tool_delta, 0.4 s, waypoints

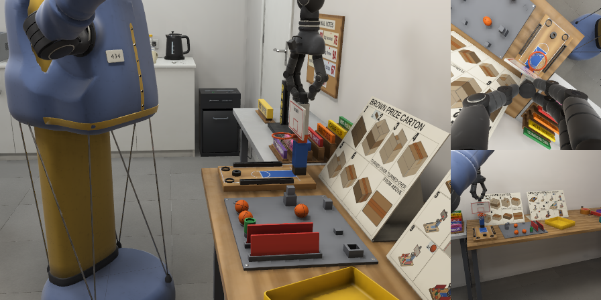R 242 260 1375, 1 100 -2, -64 2 77, 24, tips 0 -24 176, 15 23 178, -15 23 177. Base. Camera 534, 1 31 95, 100 -2 0

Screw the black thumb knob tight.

R501501501500501592485t500503499i500498500m500498500 B500500500
